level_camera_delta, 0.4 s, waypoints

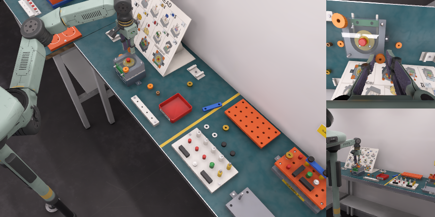R -175 1025 1016, 0 100 0, -63 0 78, 28. Base. Camera 1144, -2 83 56, 100 3 0

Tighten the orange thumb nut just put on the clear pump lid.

R501500500500477500511 B500500500
